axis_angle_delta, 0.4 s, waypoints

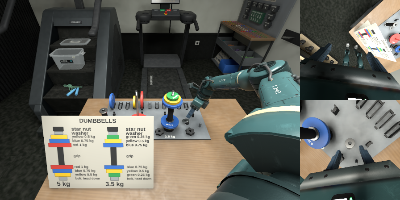R 445 -587 87, 21 18 -96, 34 -94 -11, 56. L 547 180 496, 0 0 -100, 0 -100 0, 110. Base. Head -36 39. Camera 99 -51 658, 63 -46 -63, -59 -81 0

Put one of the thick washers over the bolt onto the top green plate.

right position: 1.1 1.1 -2.3; rotation: -0.19 0.41 -0.89 27.0
left position: 0.0 0.0 0.0
base: 0.0 0.0 0.0
